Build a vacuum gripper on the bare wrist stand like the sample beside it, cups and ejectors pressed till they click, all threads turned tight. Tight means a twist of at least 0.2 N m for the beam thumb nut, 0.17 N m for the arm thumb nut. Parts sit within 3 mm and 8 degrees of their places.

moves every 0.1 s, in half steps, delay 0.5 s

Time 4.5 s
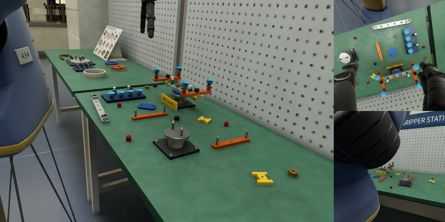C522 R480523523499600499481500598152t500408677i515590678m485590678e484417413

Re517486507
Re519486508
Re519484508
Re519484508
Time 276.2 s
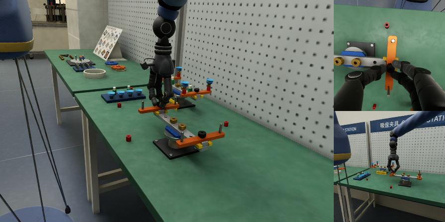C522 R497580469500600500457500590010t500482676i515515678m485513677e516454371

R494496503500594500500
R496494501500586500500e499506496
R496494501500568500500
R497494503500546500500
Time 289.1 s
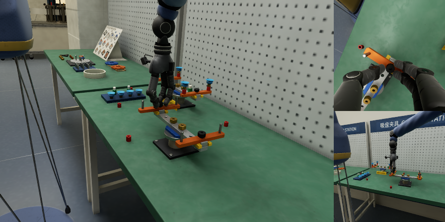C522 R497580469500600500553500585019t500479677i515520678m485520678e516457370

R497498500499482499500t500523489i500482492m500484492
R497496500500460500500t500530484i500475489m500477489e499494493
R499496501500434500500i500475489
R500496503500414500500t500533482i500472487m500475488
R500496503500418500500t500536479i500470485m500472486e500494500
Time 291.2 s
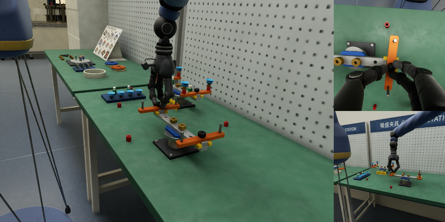C522 R498580469500600500442500581006t500485675i515518678m485509676e516455370

R497494500500480500500i500463480m500478488
R496494501500460500500
R496494501500454500500
R496494501499454499500e500494497
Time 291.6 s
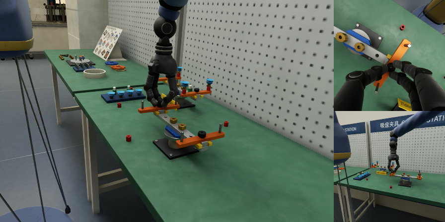C522 R498580469500600500416500554006t500485675i515518678m485509676e516453372

R496494501500454497500
R496494501501458499500
R497494500500474500500
hold
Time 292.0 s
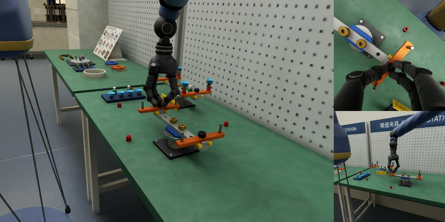C522 R498580469500600500408500540006t500485675i515518678m485509676e516453372

hold
Rt500536478i500464481m500479489
Rt500519491i500482492m500489495
R497494500501504499500t500499500i500499500m500500501
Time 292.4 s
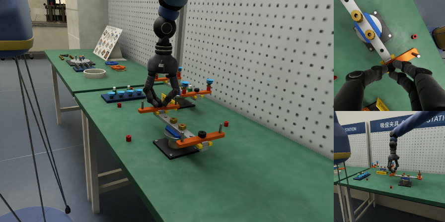C522 R498580469500600500400500508006t500485675i515518678m485509676e516453372

R497494500501514499500t500498500i500501500m500501500e497496497
R497492500499528499500t500498500i500502500m500502499
R496492498500556500500t500498500i500503500m500503499
R494492497501580499500t500491500i500508499m500512499
R494494497501588499500t500484500i500512499m500519500e496506490
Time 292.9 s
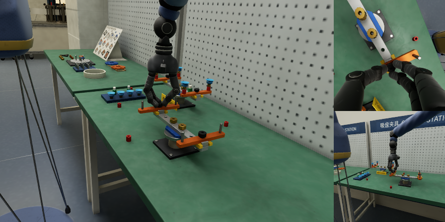C522 R498580469500600500400500504007t500484675i515518678m485510676e517453373

R494496500500588500500t500488501i500508500m500517501
R496498504500580500500t500495501m500508502
R497498506500566500500
R508496509500538500500
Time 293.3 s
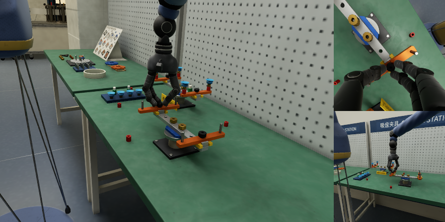C522 R498579469500600500404500527014t500481676i515521678m485514677e516452372

R524496513i500499500m500499500e501494504
R536498521
R543500525
R536502521
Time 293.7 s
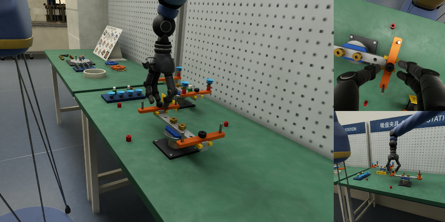C522 R497579469500600500440500580041t500467676i515531678m485531677e516454372

R525508515
R515512510
R506514506
R500512503
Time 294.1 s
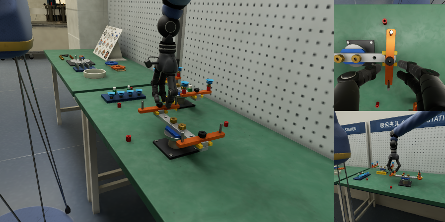C522 R502579472500600499454500589040t500468677i515531678m485531678e517454374

R497508500
R497504500
hold
hold
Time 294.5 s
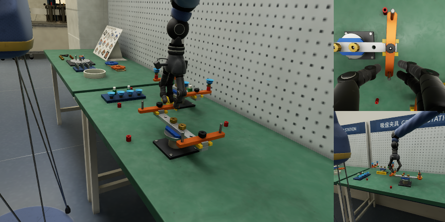C522 R509581475499600499454500589040t500468677i515530678m485531678e518455377

hold
Rt500505500i500495500m500495500
hold
Rt500505500i500495500m500495500
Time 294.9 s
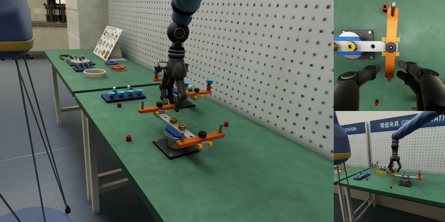C522 R509584475500600499454500589040t500468677i515530678m485531678e518456377

Rt500505500i500495500m500495500
Rt500505500i500495500m500495500
Rt500505500i500495500m500495500
Rt500505500i500495500m500495500
Rt500501500i500499500m500499500
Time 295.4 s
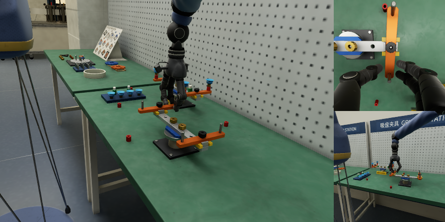C522 R509584475500600500454500589032t500472677i515526678m485527678e518456377

Rt500504498i500497498m500496498
Rt500509496i500493497m500493497
Rt500512496i500491497m500491497
Rt500511496m500491497
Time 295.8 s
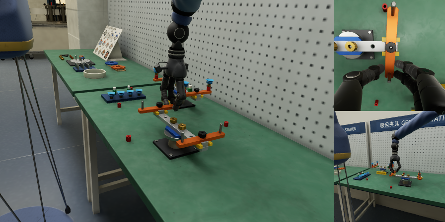C522 R509584475500600500454500589021t500478677i515521678m485522679e518456377

Ri500491497
hold
hold
R497496503500498500500
R496496504500494500500
R496496504500494500500
R496496504500494500500
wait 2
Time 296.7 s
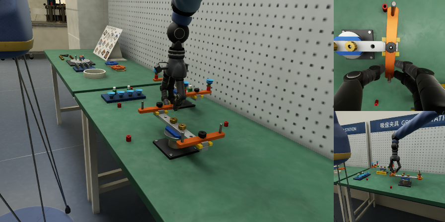C522 R509584475500600500453500589019t500479676i515521678m485521678e518456377

hold
R496496504501496499500
R496496504501494499500e500494503
R496496504500494500500e504494504
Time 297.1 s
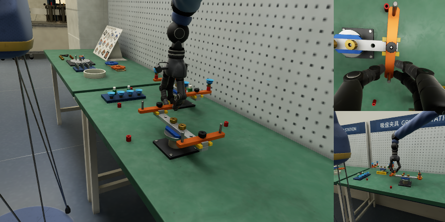C522 R509584476500600500450500586019t500479676i515521678m485520678e518456378

R494496506
R496496504500498500500
hold
hold
R496496504500498500500
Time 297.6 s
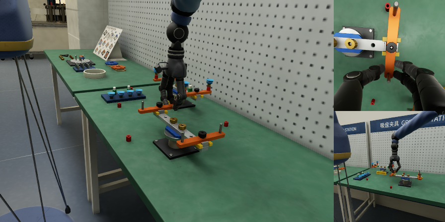C522 R509584476500600500447500585019t500479676i515520678m485520678e518456378

R496496504500496500500
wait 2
Rt500509497i500494498m500495499
Rt500503499i500498499m500498499
R496494504t500499500i500501500m500501500
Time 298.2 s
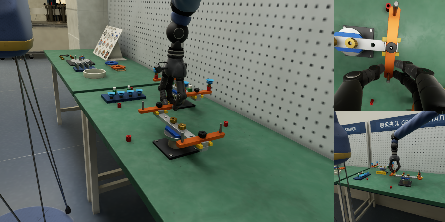C522 R509584476500600499446500584019t500478676i515520678m485519677e519455379

R496492504t500498500i500502500m500503500
R496488501t500498499i500504500m500504500
R494482500t500498499i500505500m500505500
R486478494t500497499i500505500m500505500
R479478487t500497500m500504500
